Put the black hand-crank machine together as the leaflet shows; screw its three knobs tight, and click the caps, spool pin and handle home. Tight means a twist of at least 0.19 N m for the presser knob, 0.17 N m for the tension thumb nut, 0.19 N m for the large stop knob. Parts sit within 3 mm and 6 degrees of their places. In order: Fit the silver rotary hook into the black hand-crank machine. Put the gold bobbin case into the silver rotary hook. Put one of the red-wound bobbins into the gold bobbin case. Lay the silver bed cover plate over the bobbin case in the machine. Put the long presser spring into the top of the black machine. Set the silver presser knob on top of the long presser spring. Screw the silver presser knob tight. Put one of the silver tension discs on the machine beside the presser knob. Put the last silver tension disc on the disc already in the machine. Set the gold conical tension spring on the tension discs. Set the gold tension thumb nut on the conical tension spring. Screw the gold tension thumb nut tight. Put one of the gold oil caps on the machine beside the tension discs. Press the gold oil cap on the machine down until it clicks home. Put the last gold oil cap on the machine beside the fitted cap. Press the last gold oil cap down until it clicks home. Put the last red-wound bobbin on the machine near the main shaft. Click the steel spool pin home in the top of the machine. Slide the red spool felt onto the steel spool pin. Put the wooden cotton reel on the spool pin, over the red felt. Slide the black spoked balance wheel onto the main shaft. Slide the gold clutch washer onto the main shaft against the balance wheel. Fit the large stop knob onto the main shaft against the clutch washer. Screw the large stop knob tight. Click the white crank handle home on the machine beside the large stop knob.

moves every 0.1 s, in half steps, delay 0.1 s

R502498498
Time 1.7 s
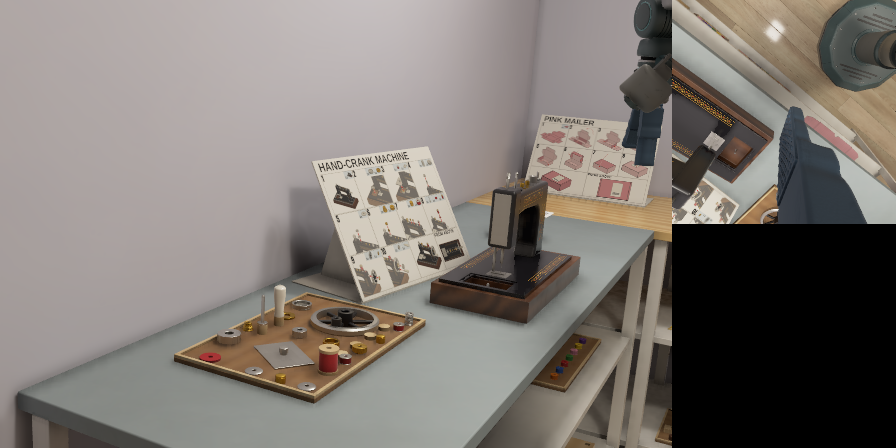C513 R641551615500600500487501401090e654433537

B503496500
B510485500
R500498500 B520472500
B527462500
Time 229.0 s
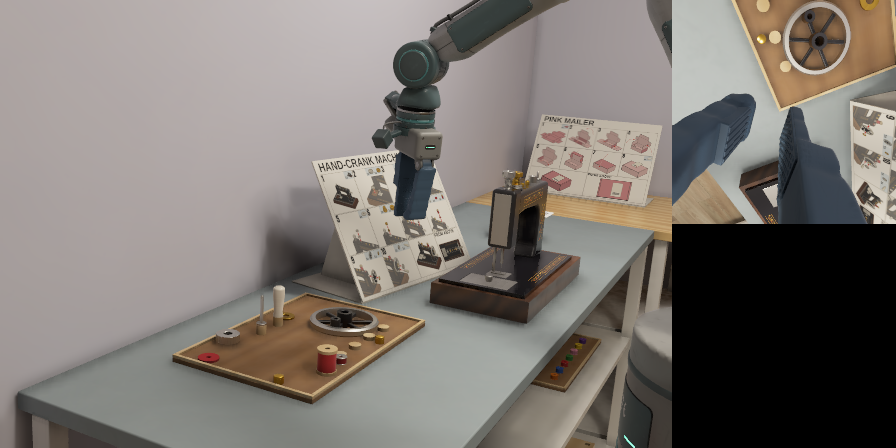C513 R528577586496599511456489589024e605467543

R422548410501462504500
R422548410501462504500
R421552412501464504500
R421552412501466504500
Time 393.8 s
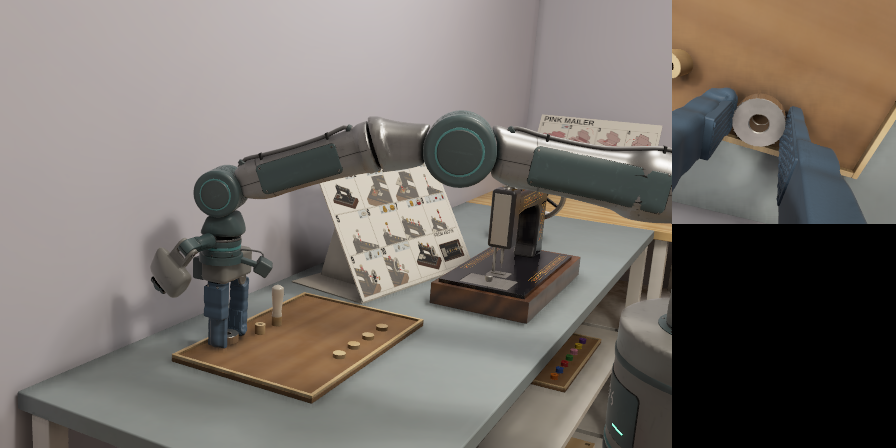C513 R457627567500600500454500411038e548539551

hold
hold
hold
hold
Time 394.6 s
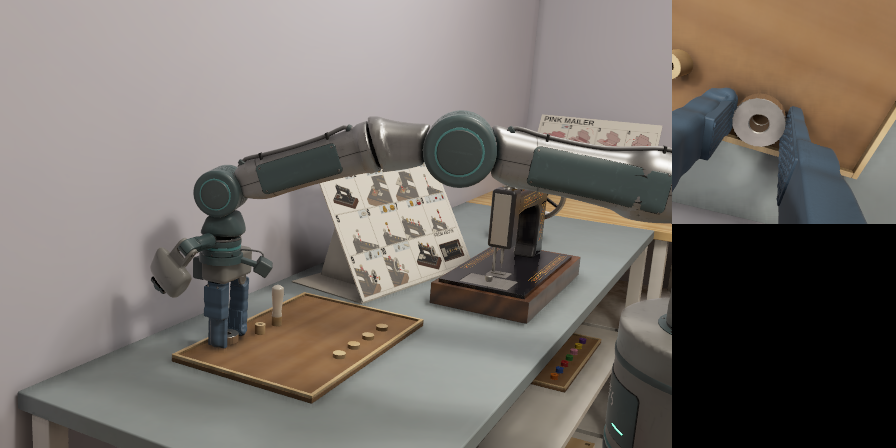C513 R457627567500600500454500411038e548539551

hold
hold
hold
hold
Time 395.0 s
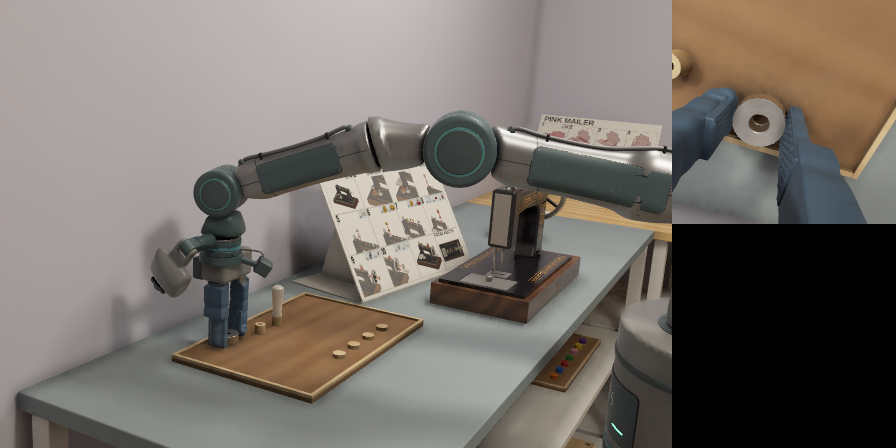C513 R457627567500600500454500411038e548539551

R504482499
R506462499
R512438498494506497500
R525422496489514492500
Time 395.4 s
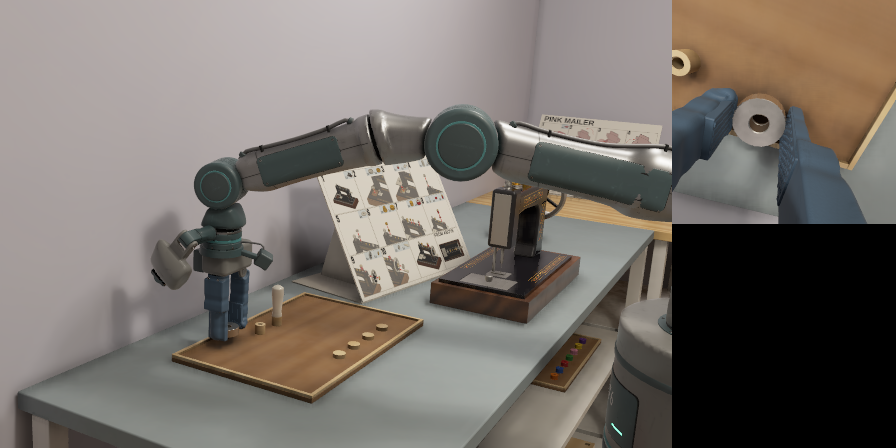C513 R458621567500600499452499412038e549535551

R545412495480524487500
R564410494472530483500
R576414494469534481500
R582422495465536478500
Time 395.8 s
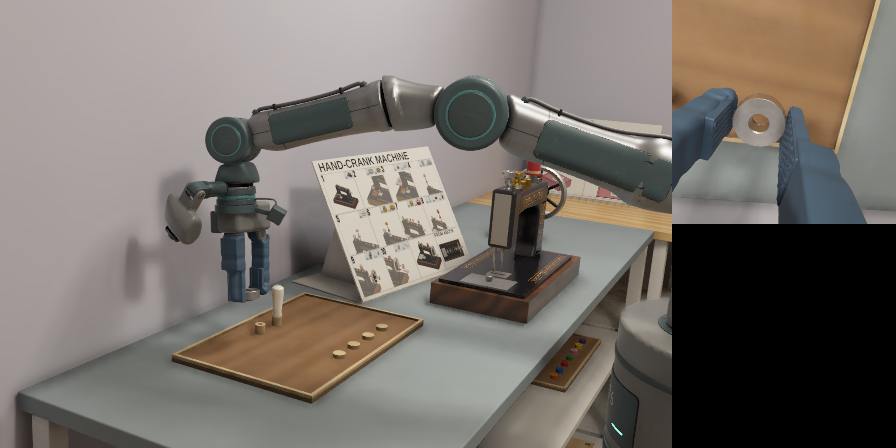C513 R469603566509598481435491424038e554522556

R584430496461536477500
R583432500461536477500
R583432504459534479500
R582428508459534481500
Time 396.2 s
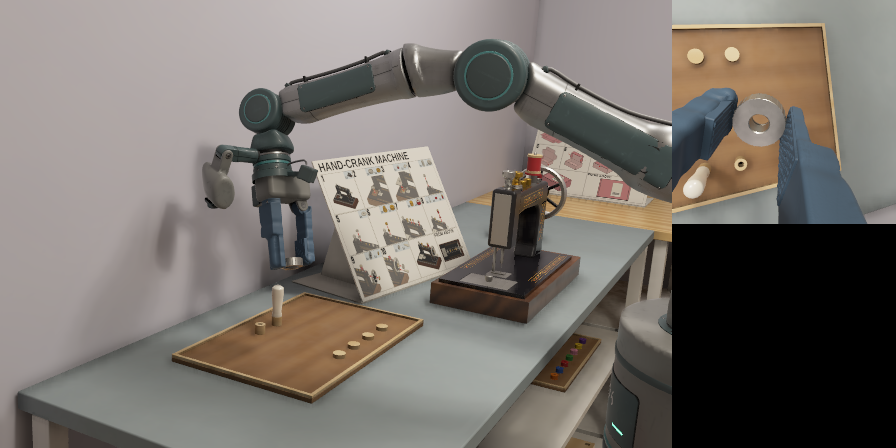C513 R485590566514587452416484447038e563509564

R578422517457532481500
R573412522456530483500
R568404530458526485500
R562398531462522488500
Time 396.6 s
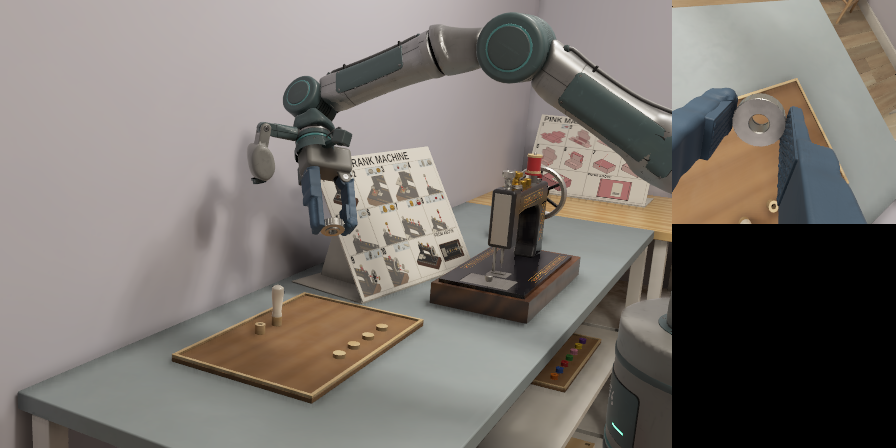C513 R499575570510570429406483470038e571502572

R554408527471516491500
R545426520481510493500
R533448510488504496500
R524466504
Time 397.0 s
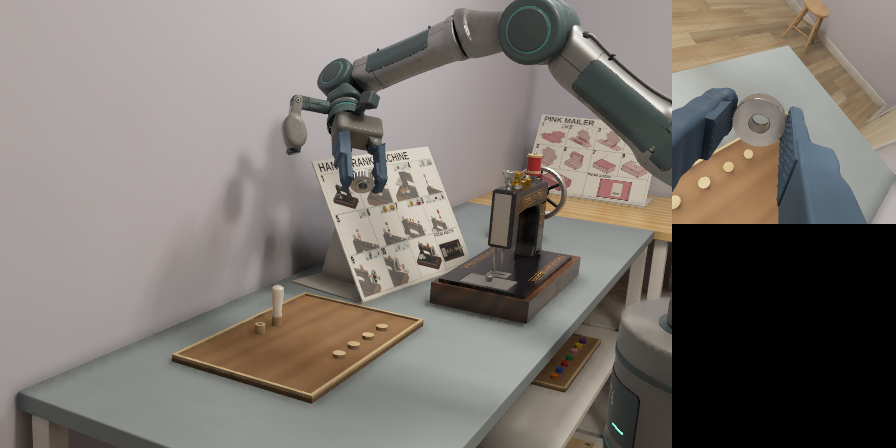C513 R510557576506554416403484483038e581494578

R512482500
R506492499
hold
hold
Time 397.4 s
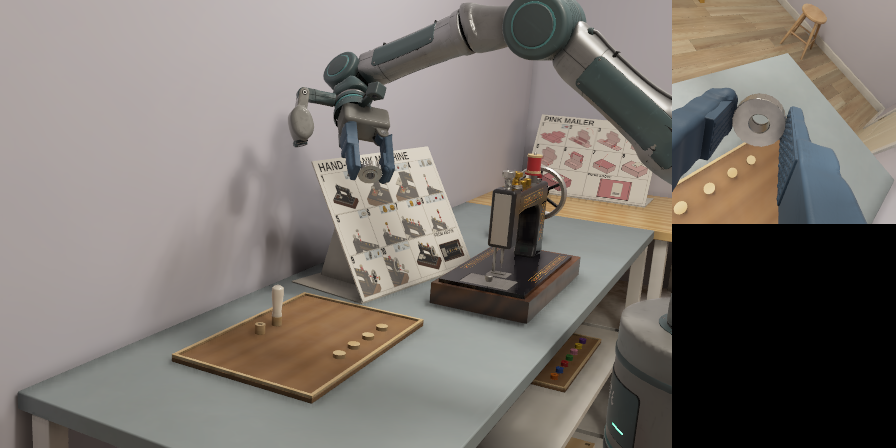C513 R511555576506554416403484483038e582493578

hold
hold
R501498496
hold
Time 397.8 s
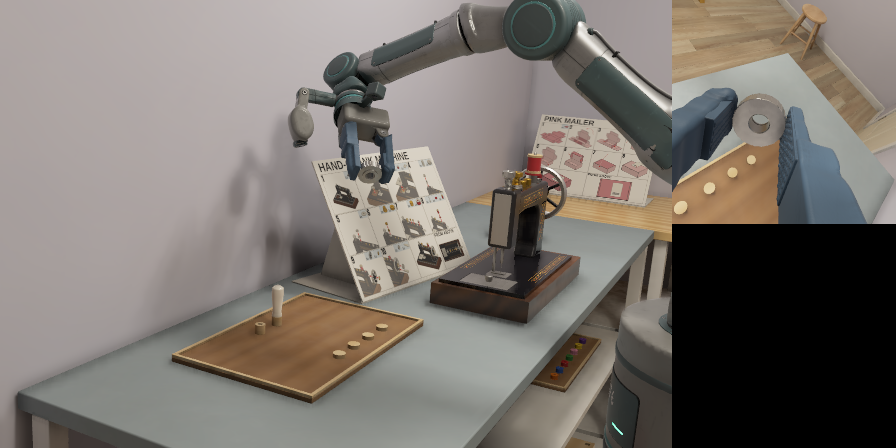C513 R511555576506554416403484483038e582493578

hold
R503496496
hold
hold
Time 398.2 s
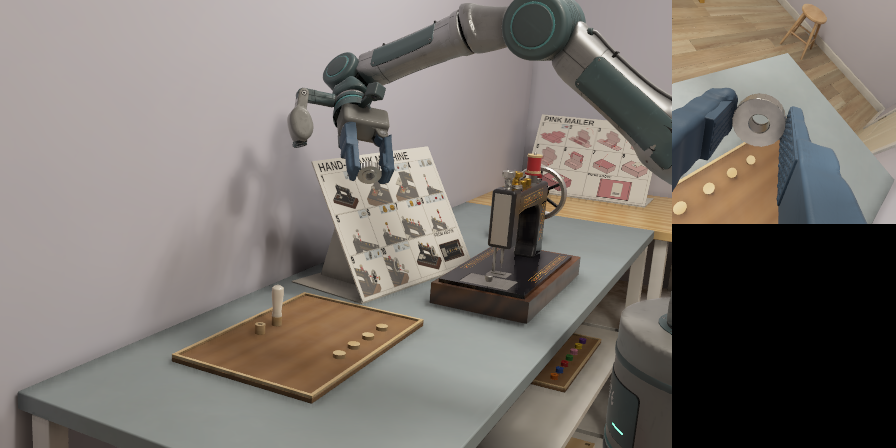C513 R511555576506554416403484483038e582493578

B499498500
B497494500
B494487500
B491479500
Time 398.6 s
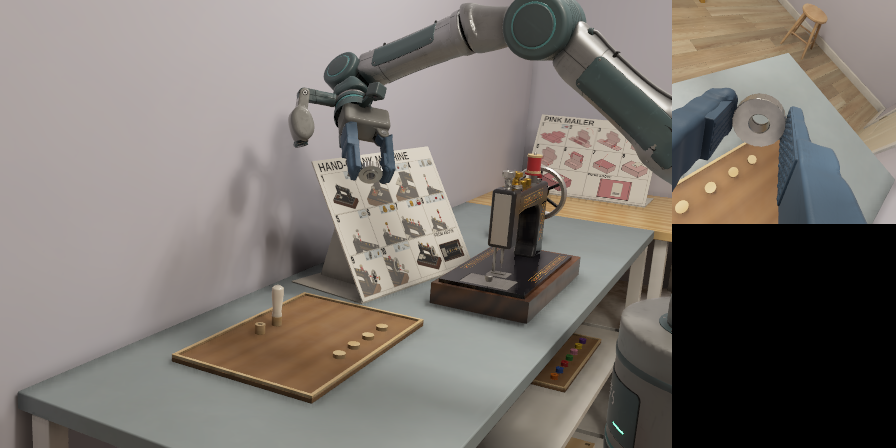C513 R512555578506554416403484483038e583493581

B488472500
B485466500
B482461500
B480455500
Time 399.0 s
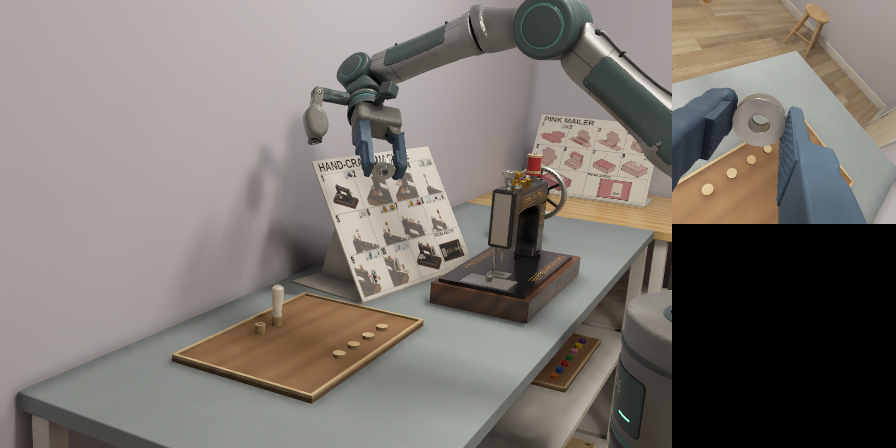C513 R520555591506554416403484483038e591493593

B478450500
B476445500
B474441500
B472438500
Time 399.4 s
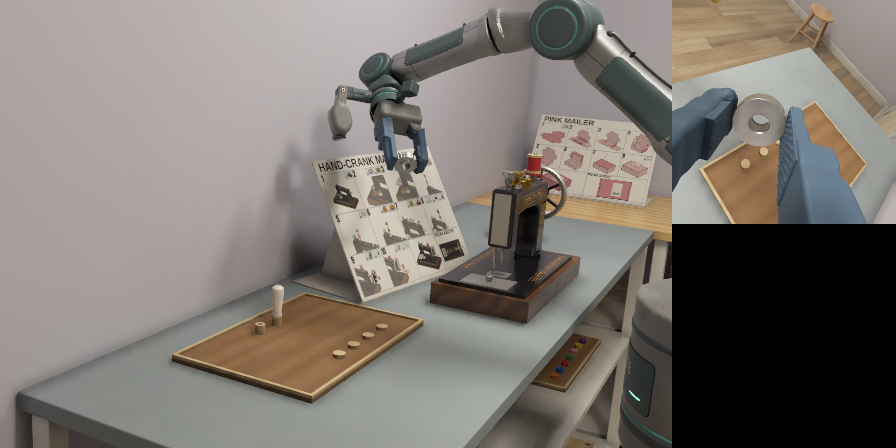C513 R532555612506554416403484483038e603493615

B471435500
B470433500
B470432500
B470432500
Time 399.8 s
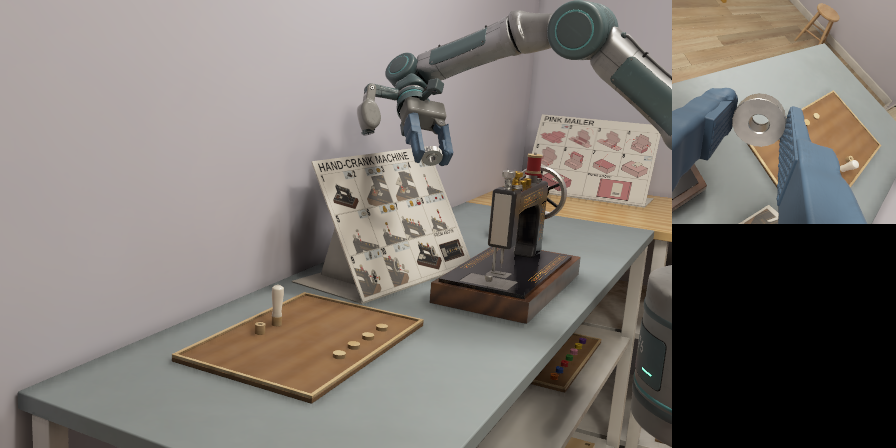C513 R548555639506554416403484483038e618493641

B470432500
B470433500
B470434500
B472436500
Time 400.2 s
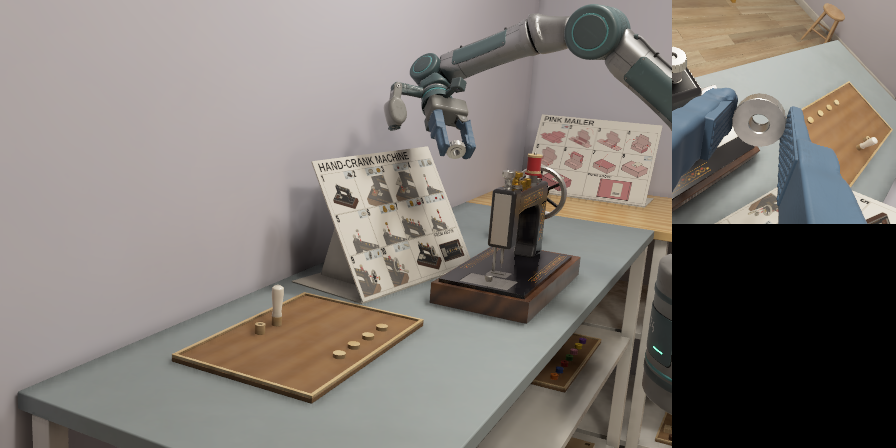C513 R563555666506554416403484483038e634493668

B473439500
B475444500
B477448500
B479452500
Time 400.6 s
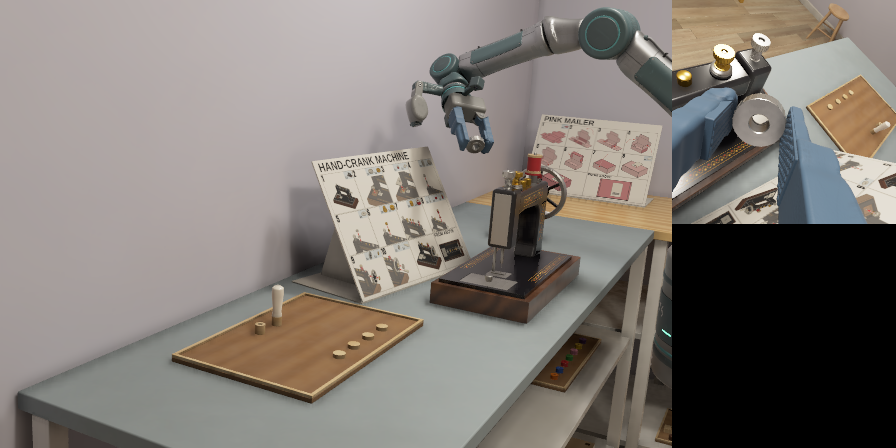C513 R576555688506554416403484483038e647493690

B481457500
B483464500
B486470500
B490476500
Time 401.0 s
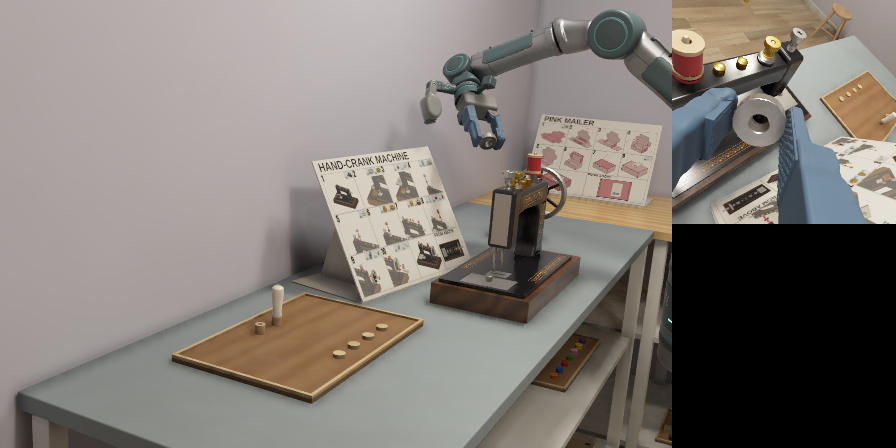C513 R585555703506554416403484483038e656493705

B493483500
B496490500
hold
hold
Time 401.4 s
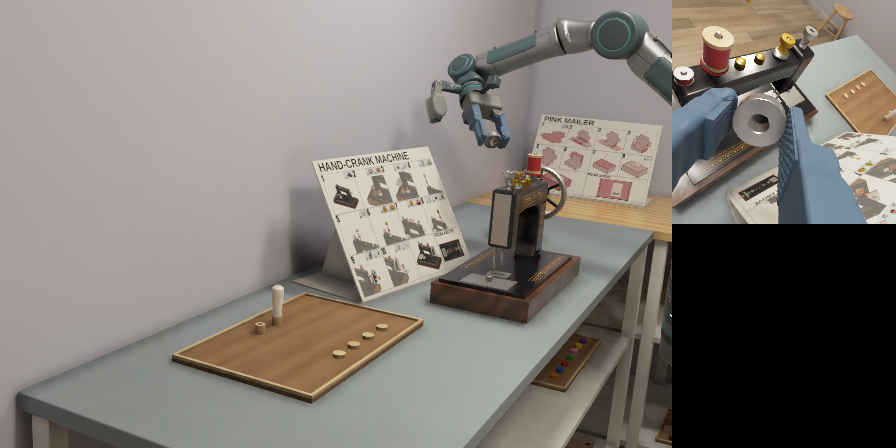C513 R588555708506554416403484483038e659493710

hold
hold
hold
hold
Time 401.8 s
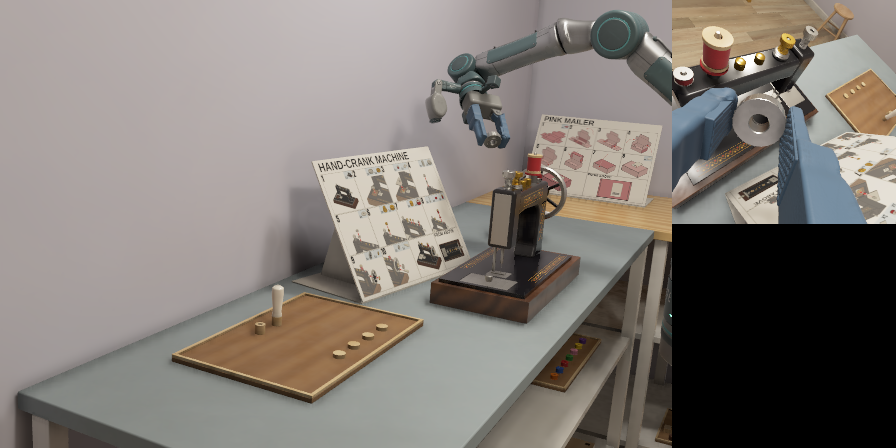C513 R588555708506554416403484483038e659493710

hold
hold
hold
R516508503
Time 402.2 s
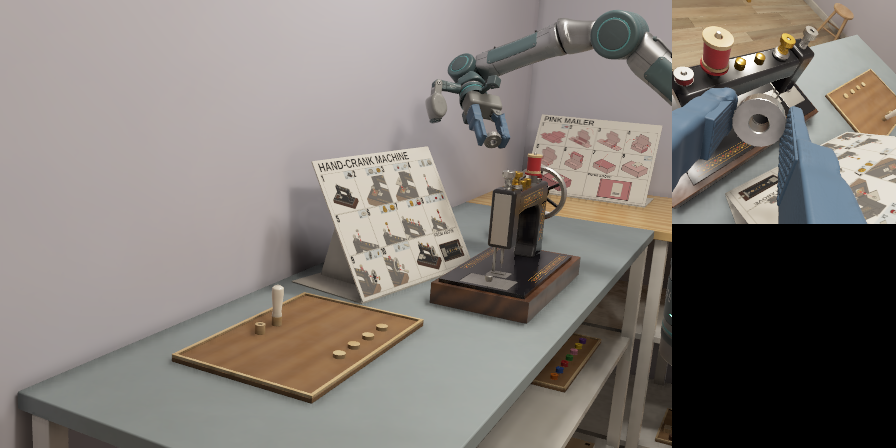C513 R588555708506554416403484483038e659493710

R531520507
R554532519496504499500
R571540526490508498500
R576542529476518496500
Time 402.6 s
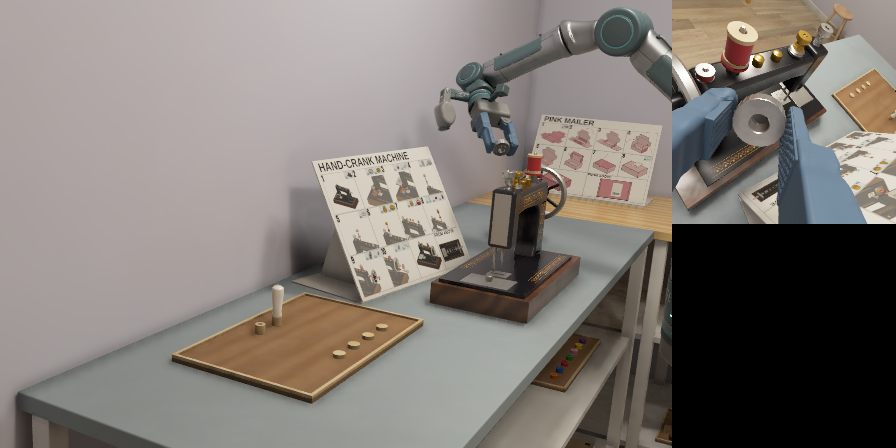C513 R597562712503551414402484487038e663491713

R570538528466526494500
R559536524461532493500
R551534521462534496500
R546534518464538496500
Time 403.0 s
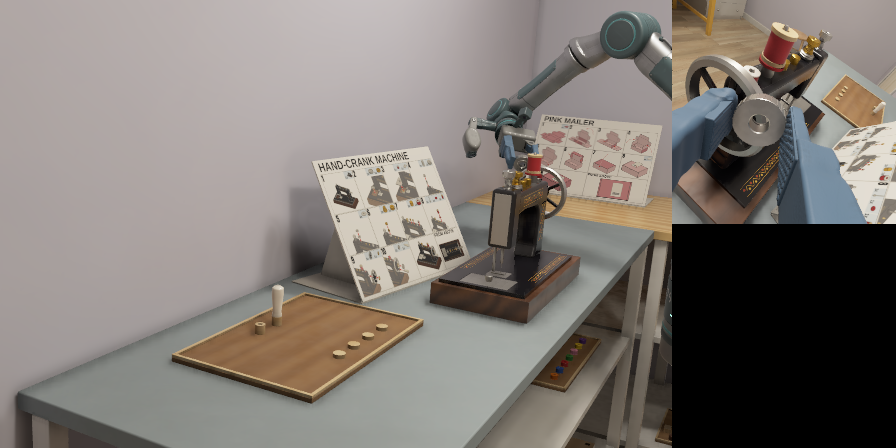C513 R610571718484526405402487513038e670494724

R543538519466540496500
R542546517468540497500
R538552514472536495500
R531550507480526497500
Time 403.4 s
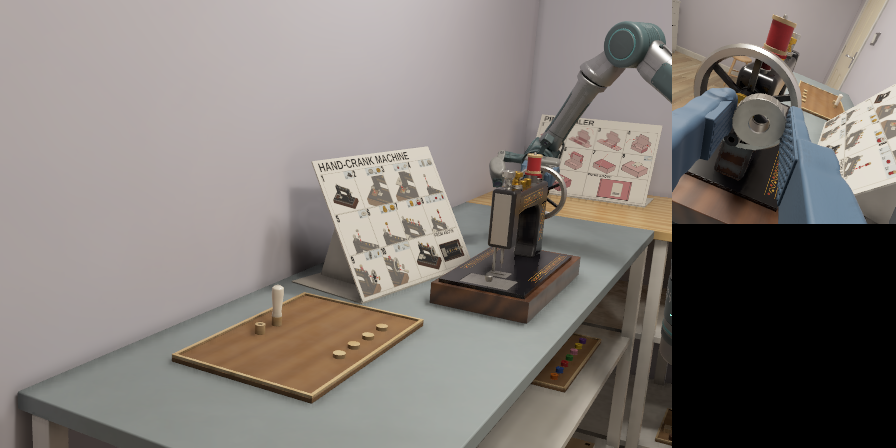C513 R618580722458505410409497542038e677500735

R523542498488518498500
R510528488
R499512484
R496502485
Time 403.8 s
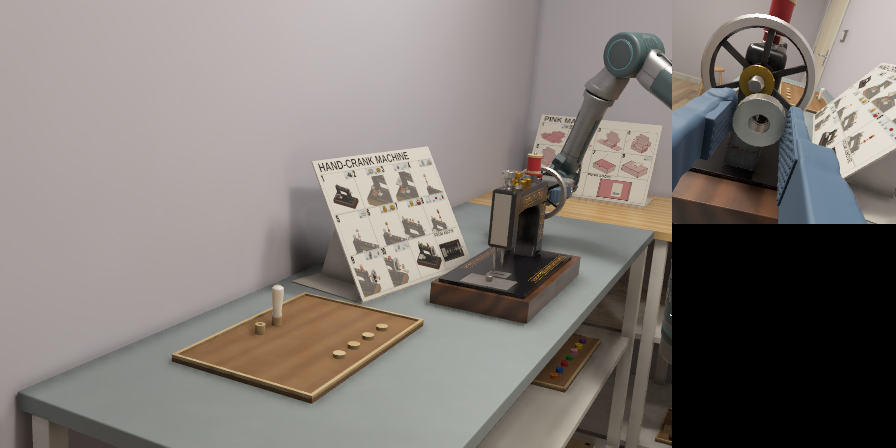C513 R621587721450500413413500550038e677504738

R499498492500500500500
hold
hold
hold
